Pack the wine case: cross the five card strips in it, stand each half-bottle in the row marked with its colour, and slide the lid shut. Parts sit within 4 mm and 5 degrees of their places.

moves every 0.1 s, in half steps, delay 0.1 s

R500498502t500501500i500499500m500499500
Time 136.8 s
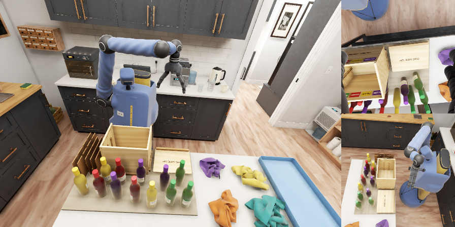C537 R513624484500600501598501482152t500408677i515590678m485590678e403573525

R500496502t500509500i500491500m500491500
R500494504t500512500i500488500m500488500
R500494504t500511499i500489499m500489499
Rt500508499i500490499m500490499
Rt500506500i500489500m500489500
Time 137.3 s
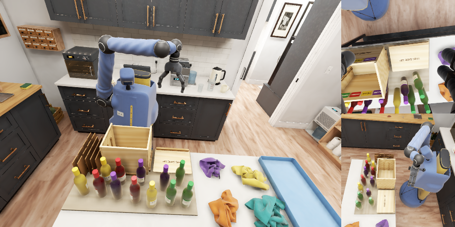C537 R513623484500600501598501482132t500421677i515576678m485576678e402573524

Rt500506500i500488500m500488500
Rt500506500i500488500m500488500
Rt500507500i500488500m500488500
Rt500508500i500488500m500488500
R502498504t500509500i500488500m500488500
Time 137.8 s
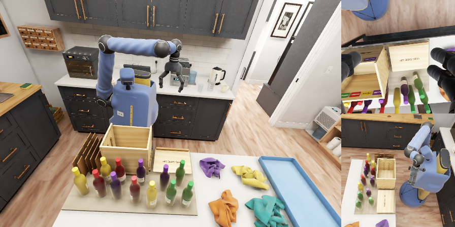C537 R513623484500600501598501482104t500432677i515558678m485558678e402573524

R502498506t500509500i500488500m500488500
R500498504t500509500i500488500m500488500
Rt500510500i500488500m500488500
Rt500510500i500488500m500488500
Rt500511500i500488500m500488500
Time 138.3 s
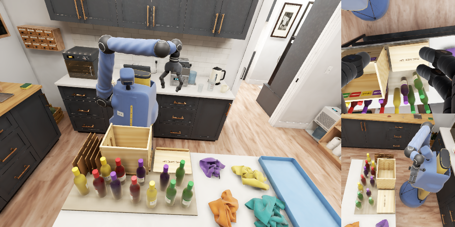C537 R513623484500600501598501482071t500446677i515540678m485540678e402573524

Rt500512500i500488500m500488500
R500496504t500512500i500488500m500488500
R500490504t500512500i500488500m500488500e500492500
R500482502t500512500i500495500m500495500e500484500
R500476502t500513500i500496500m500496500e502478500
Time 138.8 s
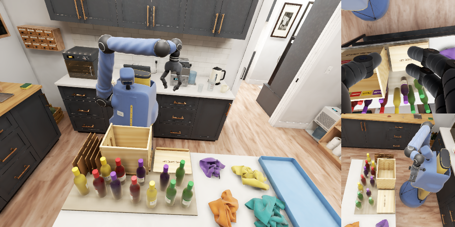C537 R513622484500600501598501482035t500464677i515522678m485522678e402572524

R500472504t500513500e502472500
R500466504t500505498i500494498m500494498e502466500
R502460502t500502500i500499500m500499500e500462500
R502454502t500505498i500497499m500497499e498462494
R500448502t500513496i500492497m500492497e497462488
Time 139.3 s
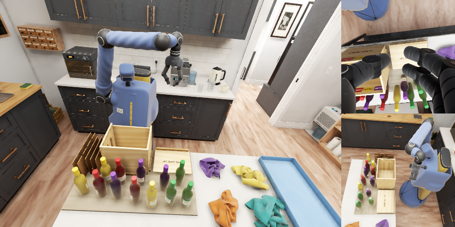C537 R513613484499600501598501482019t500477676i515518678m485518678e402564524

R498450502t500499500i500501500m500501500e499460492
R500450504t500502500i500498500m500498500e498458496
R502456504t500495503i500505502m500505502e500460498
R502458504e500460498
R500458504e500458498
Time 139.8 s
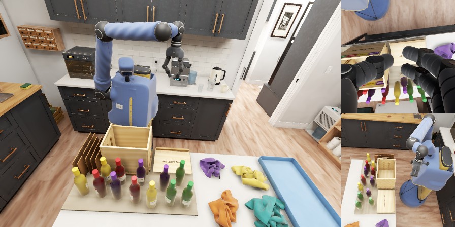C537 R513600484500600501598501482013t500481676i515517677m485517677e402553522

R500458504e500458500
R500456502e500458498
R500458502e500458500
R500456502e500458498
R500458504e500458500
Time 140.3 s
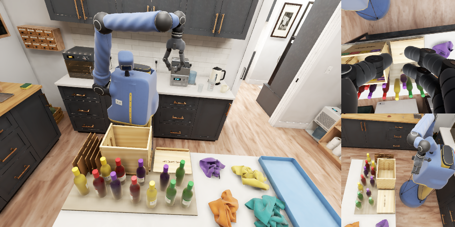C537 R513589484500600501598501482017t500479677i515518678m485518678e402542522

R500456504e500458498
R500456504e500458500
R500454502e500460498
R500456504e500460496
R500458504e502460498
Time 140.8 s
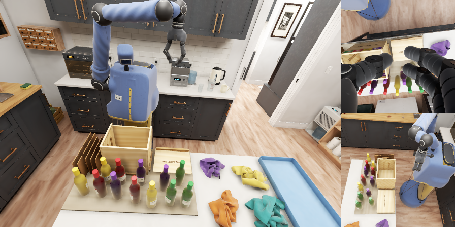C537 R513577484500600501598501482017t500479677i515518678m485518678e402530522

R502460502e502458502
R502458504e502458500
R500456504e500458498
R500456502e500458500
R500454502e500460496
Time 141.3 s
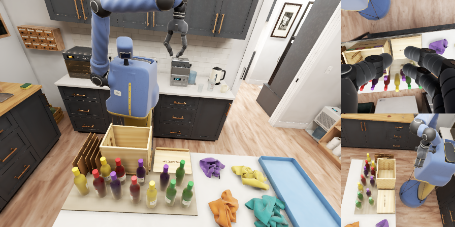C537 R513566484500600501598501482017t500479677i515518678m485518678e402519522

R500456504e500458498
R500456504e500458498
R500458504e500458500
R500456504e500460498
R500454504e500460498
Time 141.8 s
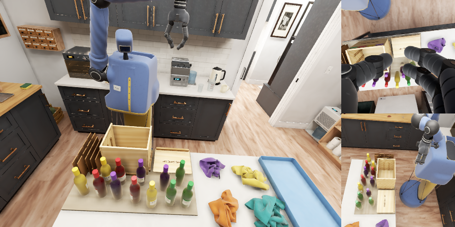C537 R513555484499600501598501482017t500479677i515518678m485518678e402507522

R500458502e502460500
R500458502e500460498
R502460504e502460500
R502458504e500460498
R500456504e500460498
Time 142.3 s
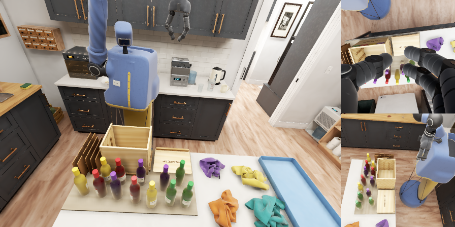C537 R513543484500600501598501482017t500479677i515518678m485518678e402496522

R500458504e500460498
R500460504e500458500
R500456504e500458498
R500456504e500458498
R500458502e500458500
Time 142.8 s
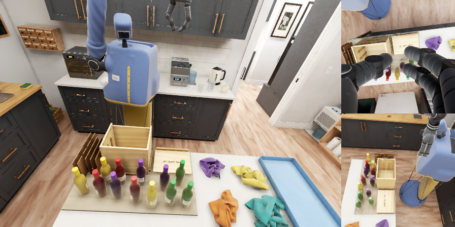C537 R513532484500600501598501482017t500479677i515518678m485518678e402485522

R500462502e502458504
R500468504e505458508
R500474504e504466506
R500482504e502480502
R500488504e500492496
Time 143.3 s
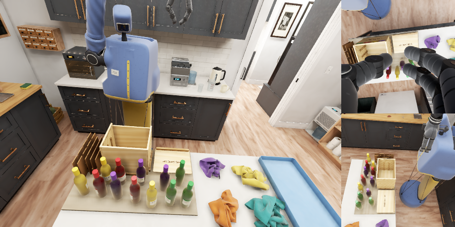C537 R513524484500600501598501482017t500479677i515518678m485518678e402474524

Re500498496
R500496502
hold
hold
hold
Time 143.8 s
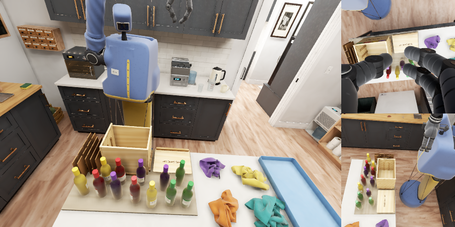C537 R513523484500600501598501482017t500479677i515518678m485518678e402473524

B499502500
B498508498
B496515496
B494523495
B492531494
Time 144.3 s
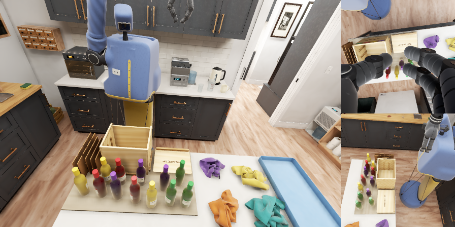C537 R516523484500600501598500481017t500479677i515518678m485518678e406473524

B490538492
B488543490
B487549489
B486554488
B485557488
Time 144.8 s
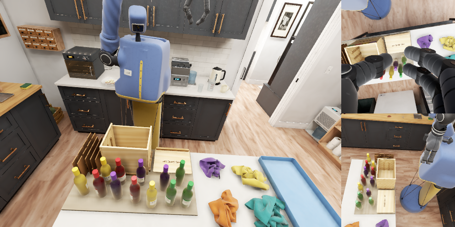C537 R537523483500600501597500477017t500479677i515518678m485518678e426473526

B484560487
B484563486
B484563486
B483564487
B483562487
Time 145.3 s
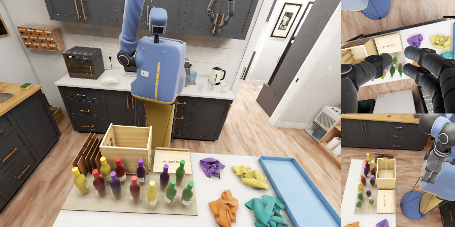C537 R568523479500600501596501473017t500479677i515518678m485518678e458473528

B484560487
B485557487
B486552489
B488548490
B489542491
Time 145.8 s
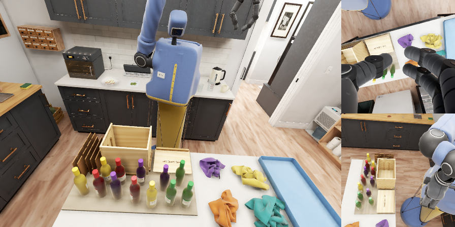C537 R596523474499600501595501468017t500479677i515518678m485518678e488473529

B491535492
B493528494
B495520496
B496513497
hold
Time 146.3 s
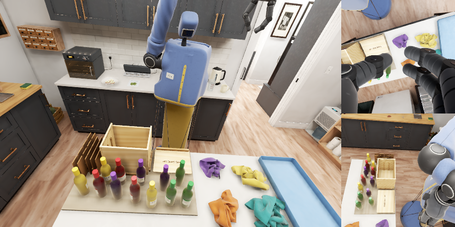C537 R609523471499600501594501466017t500479677i515518678m485518678e505473529

hold
hold
hold
hold
hold
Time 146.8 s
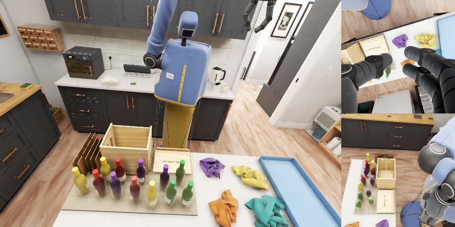C537 R609523471500600501594501466017t500479677i515518678m485518678e507473528

hold
hold
hold
hold
hold
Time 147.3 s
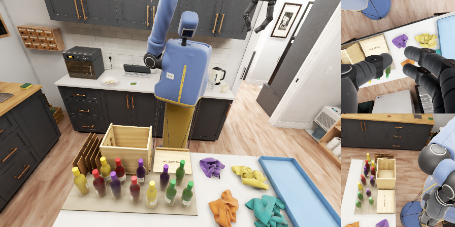C537 R609523471500600501594501466017t500479677i515518678m485518678e507473528

R500498504502504498500
R500496504502508498500
R498494502504512496500
R496492502506514494500
R494492502506518494500
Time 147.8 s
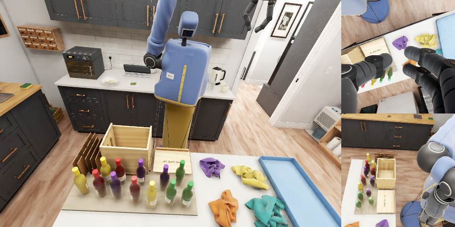C537 R609522471502600504591500459017t500479677i515518678m485518678e505473527

R494490502509522493500
R494488502511526493500
R492488497513530491500
R490488495515534491500
R486486493515538491500
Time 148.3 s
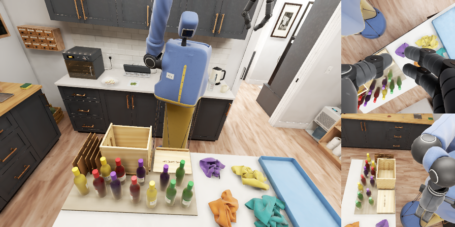C537 R607520471510599512579499439017t500479677i515518678m485518678e497473523

R487484491517540491500
R487482489519542491500e441502480
R483484485521546492500
R479484482523550492500
R478484476525552492500
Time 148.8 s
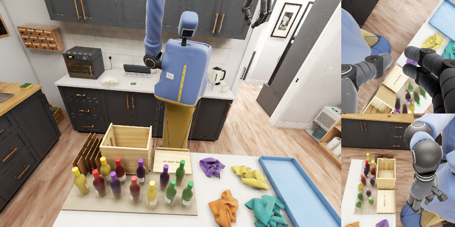C537 R603516467524594522548508413017t500479677i515518678m485518678e482473517

R474486472527552492500
R471488466529556492500
R467490463531558494500
R463492459532560496500e416522470
R459498455534562499500e412526469
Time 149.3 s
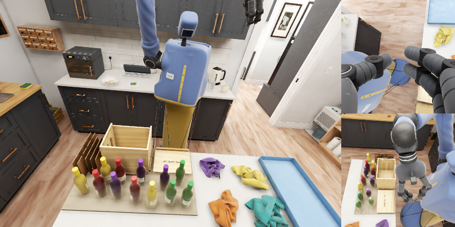C537 R595513457543585529500532405017t500479677i515518678m485518678e463477509

R454502450534562501500e414530471
R448508446536564501500
R442514443538564503500
R434522441542566503500e412542473
R430530441542566505500i500501500e410548473
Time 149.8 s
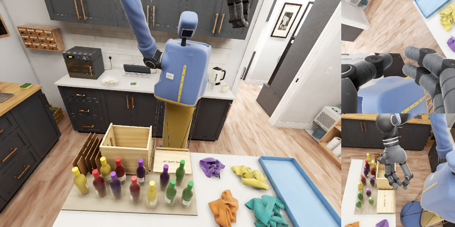C537 R580515443560576527451561438017t500479677i515518678m485518678e440486501

R424536440542566507500e412550475
R418544442543566509500e415552482
R412552443543566509500e415554486
R406558447543564511500e419556488
R401566452543564513500e420558492
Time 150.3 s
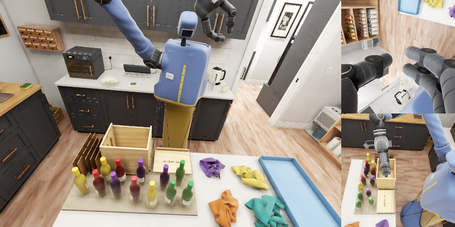C537 R557528426569570517428570507017t500479677i515519678m485518678e415500495

R395576458545564515500e422560494
R388580463545564515500e424562498
R382586469545564515500e425562504
R378592475545564517500e429560509
R367598476545566519500e431560513
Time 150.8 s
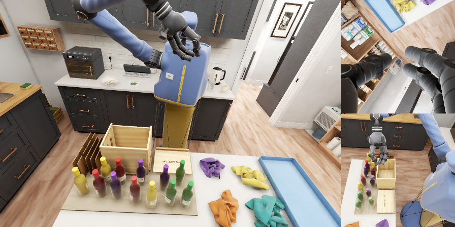C537 R525550415568573506447544572017t500479677i515519678m485518678e393519494

R357604475545566519500e435558517
R351604475543564519500e440552524
R348602470541564519500
R340604468537564517500
R338602466535564515500e451534540
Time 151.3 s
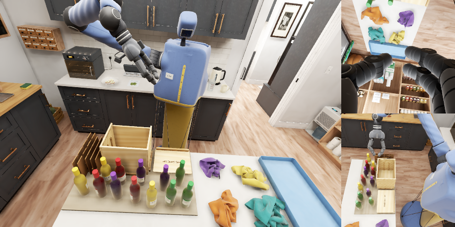C537 R484579408558581498499503600017t500479677i515519678m485518678e374536499

R332602469533562513500e454528545
R335598478529558510500e460524545
R335600485529558510500e460528545
R340598496527556510500e465526543
R347596506525552510500e469524540
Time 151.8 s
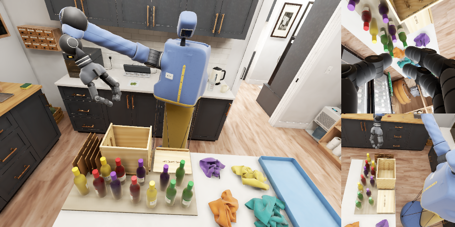C537 R438607402549587494553476581017t500479677i515519678m485518678e360546512

R356590517523550510500e471524540
R362588526523548508500m500501500e473524538
R373582533521542508500e475524536
R385576537521540508500e480520531
R399570538519536507500e482520527
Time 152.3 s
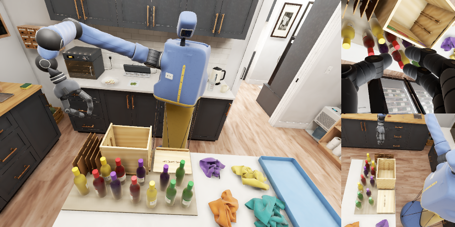C537 R399632409542591494583465544018t500479677i515519678m485519678e352553524

R407566541517532507500e484518527
R417560542516528507500e486518523
R429550541514526507500e487520519
R441542538512522505500e489516515
R451536532510518505500e493510510
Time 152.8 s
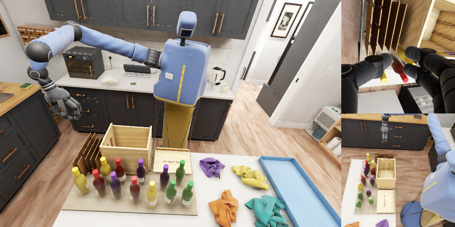C537 R376649420537593498592464514018t500479677i515519678m485519678e347559533

R464528527510516505500e496510506
R472522522508512503500e496510504
R481514517504508502500
R491506509502504502500
R500500506
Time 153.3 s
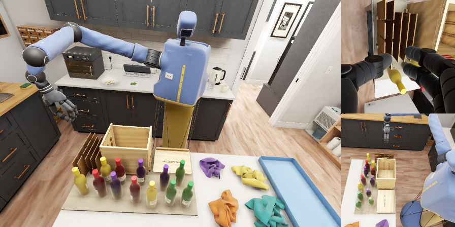C537 R366656426535594500594465500018t500479677i515519678m485519678e345561537

hold
hold
hold
hold
R506496500
hold
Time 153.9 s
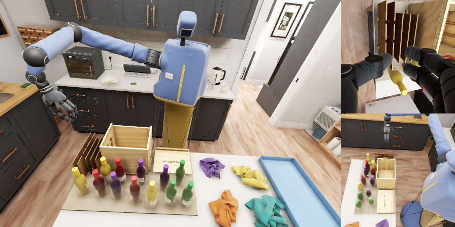C537 R366657426534594500594466500018t500479677i515519678m485519678e345561537

R506496500
hold
hold
R504496502
R506510502500500498500
R508538505500500496500
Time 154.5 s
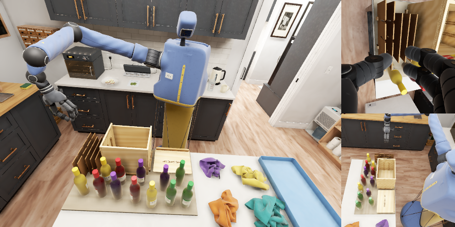C537 R367657426534594500594466500018t500479677i515519678m485519678e345561537

R510568505501500492500
R512588505501500490500e489548491
R512602505499500490500e488552493
R514604507499502488500e489560491
R513604509499502488500e488562493
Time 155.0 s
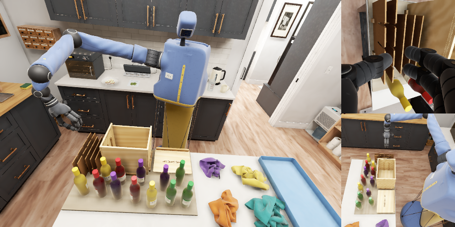C537 R369679427542591501591458500018t500479677i515519678m485519678e342571535

R514602507499502488500
R514586507499500490500
R510562505498500494500
R508534503
R506510502498502498500
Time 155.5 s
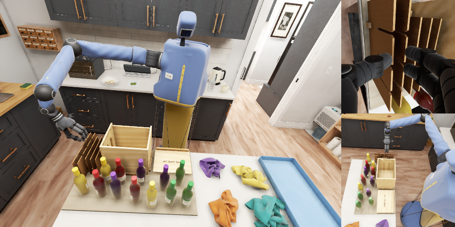C537 R372702428550587501587450499018t500479677i515519678m485519678e340584533

hold
R502496502498500500500
hold
hold
R504498500
hold
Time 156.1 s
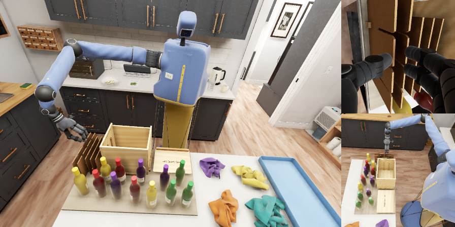C537 R372703429551586500586449500018t500479677i515519678m485519678e340586533

hold
hold
R508514501
R512530499
R510540499500500502500e503514482
